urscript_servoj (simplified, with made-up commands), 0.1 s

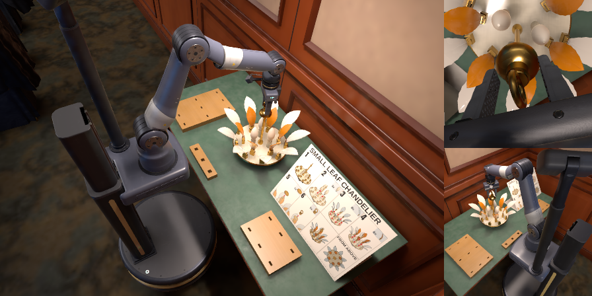R joints 7 34 75 0 71 -163, 547 -58 261, 0 1 -100, 41 91 1, 48. Torso joints 559. Base. Camera -55 -752 1096, 31 55 -78, 88 -48 1
servoj([0.1224, 0.6018, 1.3006, 0.0087, 1.2362, -2.8472])
rq_move(145)
set_torso([0.559])
set_base([0.000, 0.000, 0.0000])

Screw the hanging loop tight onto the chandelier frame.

servoj([0.1238, 0.6034, 1.3003, 0.0088, 1.2356, -2.9227])
rq_move(227)
